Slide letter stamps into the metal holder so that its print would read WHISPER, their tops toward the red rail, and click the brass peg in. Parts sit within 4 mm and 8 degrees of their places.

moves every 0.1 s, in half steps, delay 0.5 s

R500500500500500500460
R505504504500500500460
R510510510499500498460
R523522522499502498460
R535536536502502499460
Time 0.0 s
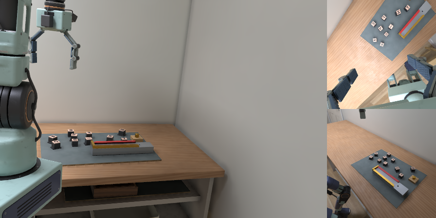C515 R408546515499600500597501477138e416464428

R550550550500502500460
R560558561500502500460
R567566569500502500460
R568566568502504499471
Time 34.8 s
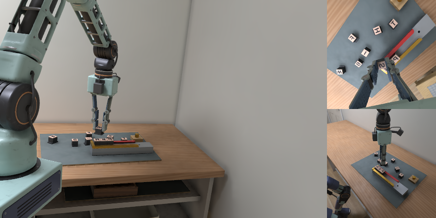C515 R449597528499600500598500481023e429476460

R567522511501546497500
R541528508501528497500
R518528504502514499500
R505522502
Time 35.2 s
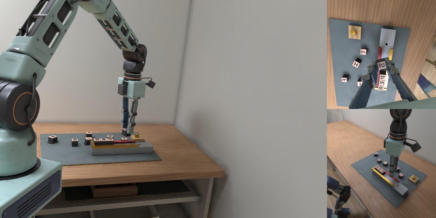C515 R477598533499600500564500423023e437482468

R500514500
hold
hold
hold
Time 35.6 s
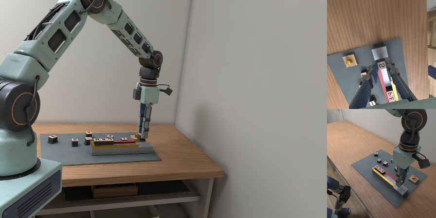C515 R490602536500600500538500407023e442490474

R500502500
R500508500
R497512499
R492508498
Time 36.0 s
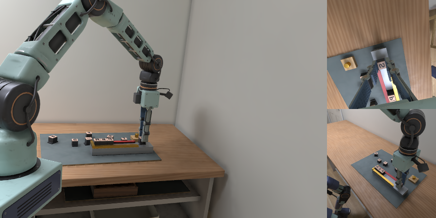C515 R490605536500600500537500407023e443491475

R484504495
R474504489
R462504484
R448504480
R439502476
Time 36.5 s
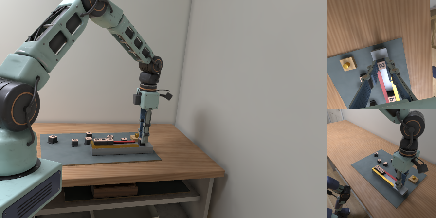C515 R490606536500600500537500407023e443492476

R437502475
R442502477
R450502479
R462502484
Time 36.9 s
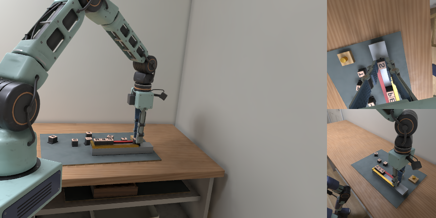C515 R484606533500600501537500407023e441489474

R474502489
R486502494
R495502498
hold
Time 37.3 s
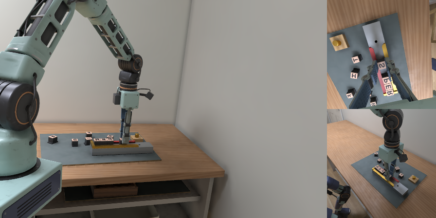C515 R471606528501600500537500407023e434483470

hold
R500502500500500500512
hold
hold
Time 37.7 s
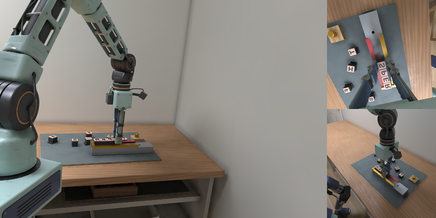C515 R467606526500600500537500407023e431481467

R501498502
R501496502
R500492500
R500486500
R500474500
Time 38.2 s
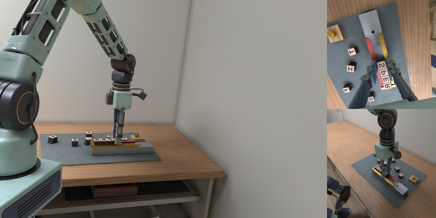C515 R466607526500600500537500407027e431481468

R498468501500504500500
R488468504500516500500
R480474509500532500500
R465484515500550500500
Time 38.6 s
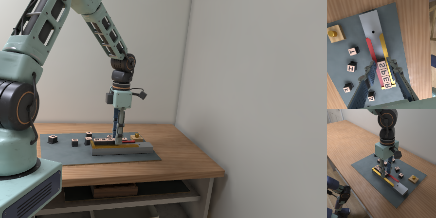C515 R466606526500600500537500407035e431481467

R456494519500566500500
R446500522500580500500
R441500525500588500500
R441502525500590500500
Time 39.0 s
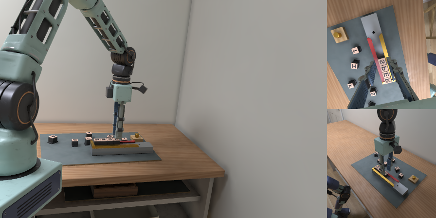C515 R466600526500600500532500405035e429479464

R441506525502590499500
R446518522502582499500
R453528518501570502500
R466536514501550502500
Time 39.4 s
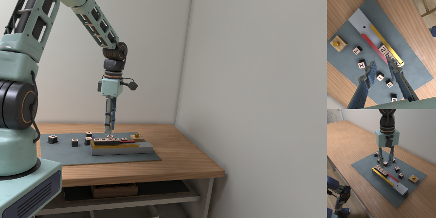C515 R456598530500600500485500401035e422479466

R480536509500534500500
R490526503500516500500
R496516502
hold
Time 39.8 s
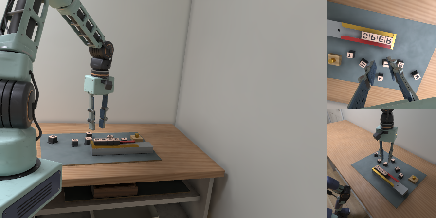C515 R444599535501600500428500430035e412481469

R500502500500500500500
hold
hold
R498506496
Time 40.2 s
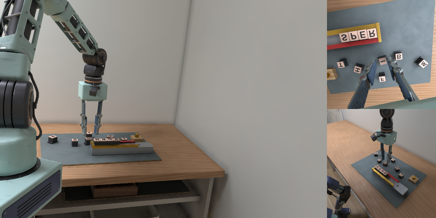C515 R438606537500600500412500452035e407485473

R495512496
R496520497
R500526500
R500522500
R500516500
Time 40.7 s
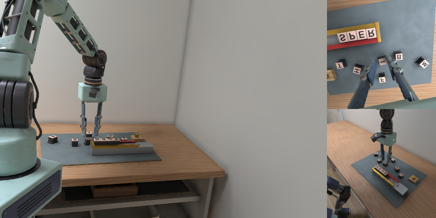C515 R438607537500600500412500453035e407486474

hold
hold
hold
R500500500502500499478
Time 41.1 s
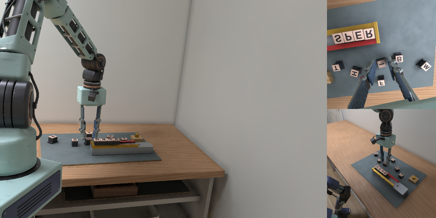C515 R438611537500600499412500452035e407487475

hold
R500500500500500500500
hold
hold
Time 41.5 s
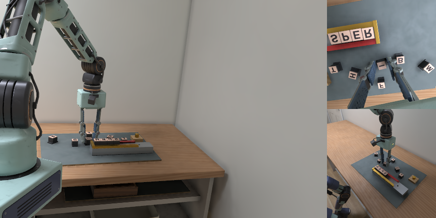C515 R438613537500600500412500452035e407488476

hold
R500498500
R500488500
R500476500
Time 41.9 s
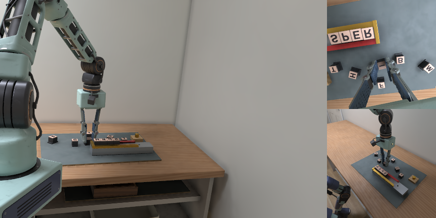C515 R438613537500600500412500452023e407488476

R506458499500496500500
R515444499500488500500
R534440500500472500500
R556448499498456501500
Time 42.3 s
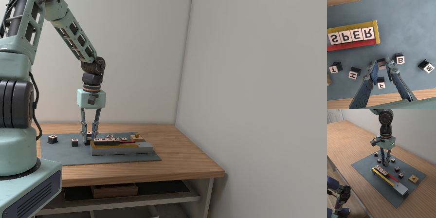C515 R438613537500600500412500452023e407488476

R583468498498436501500
R599488499498422501500
R610498498500412500500
R612500497500410500500
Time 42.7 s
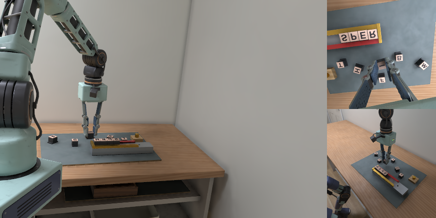C515 R439605536500600500414500449023e408484472

R612500497500410500500
R606504498500414500500
R588512498502430499500
R572520498501444497500
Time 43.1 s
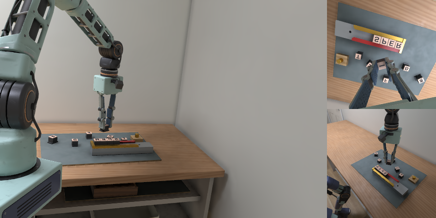C515 R456597536500600500445500417023e419483471

R543526500499464498500
R522530499500480500500
R509524500
R502514499502498499500
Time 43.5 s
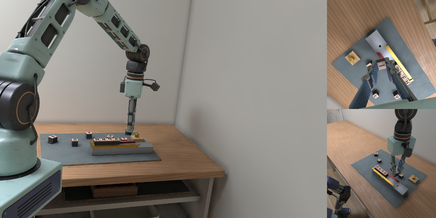C515 R477598536499600500499500400023e435486473

hold
R498502501
hold
R500500500
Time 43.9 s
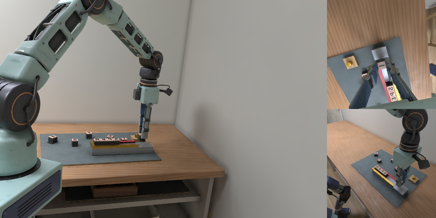C515 R490602536500600500535500406023e443491475

R500500500
R499506498
R497512499
R494512497
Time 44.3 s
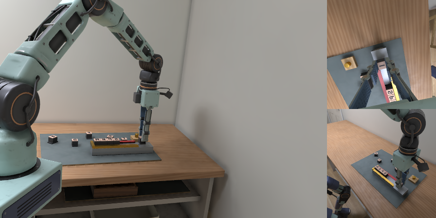C515 R490605536500600500537500407023e444491475

R486506496
R474504489
R462504484
R450502479
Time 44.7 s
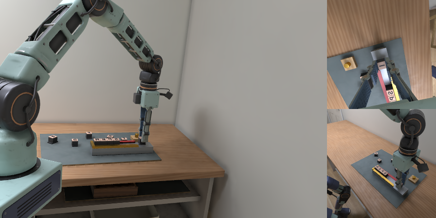C515 R490606536500600500537500407023e444491475

R442504477
R446504479
R457502483
R470502487
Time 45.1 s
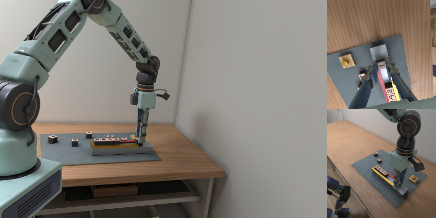C515 R487606534500600501537501407023e442490474

R480502493
hold
hold
R500502500
